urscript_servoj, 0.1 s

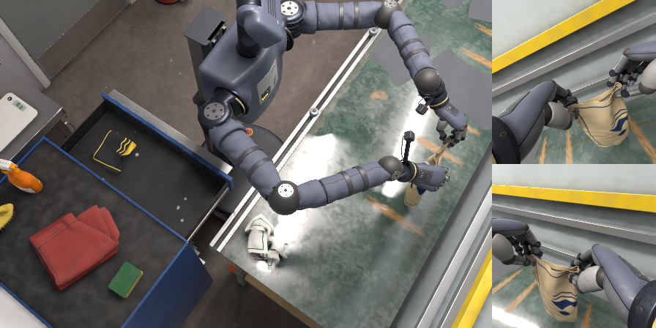R joints 99 26 -98 78 70 -31 73, 714 10 325, 17 59 -79, 97 5 24, 0, tips 16 45 121, 22 59 125, 4 59 124, -13 54 122, -28 57 109. L joints 93 35 -82 85 57 -59 63, 709 113 331, 24 -25 -94, -97 -4 -24, 0, tips 15 -46 121, 22 -58 125, 4 -56 124, -12 -53 122, -27 -55 109. Torso joints 710. Base. Camera 485 -710 1581, -21 32 -92, 86 52 -2
servoj([1.7249, 0.4506, -1.7067, 1.3554, 1.2266, -0.5430, 1.2765]) # right
rq_move(255) # right
set_thumb([0.016, 0.045, 0.121]) # right
set_index([0.022, 0.059, 0.125]) # right
set_middle([0.004, 0.059, 0.124]) # right
set_ring([-0.013, 0.054, 0.122]) # right
set_little([-0.028, 0.057, 0.109]) # right
servoj([1.6255, 0.6025, -1.4225, 1.4811, 0.9991, -1.0349, 1.1000]) # left
rq_move(255) # left
set_thumb([0.015, -0.046, 0.121]) # left
set_index([0.022, -0.058, 0.125]) # left
set_middle([0.004, -0.056, 0.124]) # left
set_ring([-0.012, -0.053, 0.122]) # left
set_little([-0.027, -0.055, 0.109]) # left
set_torso([0.710])
set_base([0.000, 0.000, 0.0000])

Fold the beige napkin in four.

set_thumb([0.017, 0.056, 0.117]) # right
set_index([0.021, 0.048, 0.121]) # right
set_middle([0.004, 0.055, 0.123]) # right
set_thumb([0.017, -0.056, 0.116]) # left
set_index([0.021, -0.047, 0.121]) # left
set_middle([0.004, -0.053, 0.123]) # left
set_little([-0.028, -0.055, 0.109]) # left
set_base([0.000, 0.000, 0.0002])
